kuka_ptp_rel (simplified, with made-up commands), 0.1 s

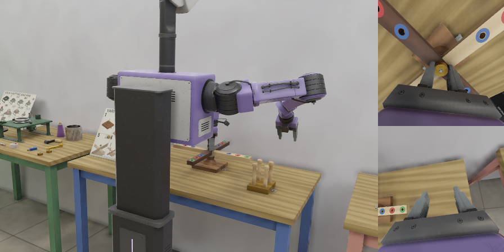R joints 115 64 48 102 57 49 36, 613 -351 226, 57 1 -82, 1 -100 0, 61. L joints 87 7 66 55 79 81 -32, 598 51 112, 0 0 -100, -82 -57 0, 31. Torso joints 833. Base. Camera -1079 -696 636, 86 46 -22, 47 -88 3

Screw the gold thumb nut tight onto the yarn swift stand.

R: PTP_REL {A1 -0.04, A2 -0.01, A3 0.01, A4 -0.08, A5 0.08, A6 -0.07, A7 -0.06}
L: PTP_REL {A1 0.00, A2 -0.05, A3 -0.04, A4 -0.04, A5 0.05, A6 0.01, A7 -1.07}
L: GRIP(1.4)
